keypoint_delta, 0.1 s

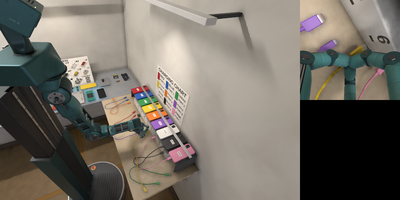R -9 981 708, 47 86 19, 73 -25 -64, 0, tips 0 -9 137, 6 3 135, -8 5 137. Base. Camera 1016, 2 67 75, 100 -3 0

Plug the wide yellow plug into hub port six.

R505505499500497510509493503t500516487i483490484m520488481 B500500500
